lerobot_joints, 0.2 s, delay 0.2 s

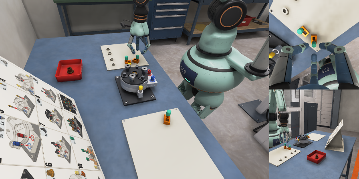R joints 21 15 132 5 27 139, 322 -127 80, 0 0 -100, -96 -28 0, 34, tips 0 -25 147, 21 12 146, -21 12 146. Torso joints 298. Base. Camera 565 538 453, -25 -69 -68, -95 30 4
{"j1.pos": 20.9, "j2.pos": 15.4, "j3.pos": 131.5, "j4.pos": 4.8, "j5.pos": 27.3, "j6.pos": 138.9, "grip.pos": 24, "thumb_x.pos": 0.0, "thumb_y.pos": -24.9, "thumb_z.pos": 146.5, "index_x.pos": 21.5, "index_y.pos": 12.2, "index_z.pos": 146.0, "middle_x.pos": -21.4, "middle_y.pos": 12.5, "middle_z.pos": 146.2, "t1.pos": 298.4, "forward.pos": 0.0, "left.pos": 0.0, "turn_left.pos": 0.0}

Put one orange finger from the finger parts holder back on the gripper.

{"j1.pos": 20.5, "j2.pos": 19.5, "j3.pos": 132.2, "j4.pos": 5.6, "j5.pos": 22.6, "j6.pos": 138.4, "grip.pos": 24, "thumb_x.pos": 0.0, "thumb_y.pos": -25.8, "thumb_z.pos": 145.9, "index_x.pos": 21.4, "index_y.pos": 12.2, "index_z.pos": 145.9, "middle_x.pos": -21.2, "middle_y.pos": 12.3, "middle_z.pos": 146.1, "t1.pos": 298.3, "forward.pos": 0.0, "left.pos": 0.0, "turn_left.pos": 0.0}
